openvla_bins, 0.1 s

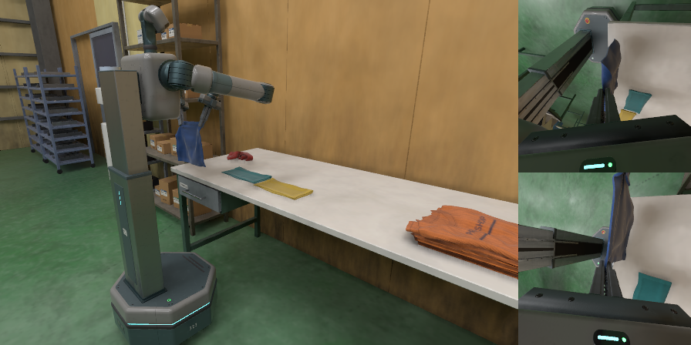R -335 -274 1768, -36 93 6, 65 20 74, 3. L -490 -306 1925, 20 93 -30, 60 12 79, 4. Base. Camera 1356, -1 -96 -30

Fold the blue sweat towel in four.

131 135 132 128 128 128 0 131 134 133 128 128 128 0 128 128 128
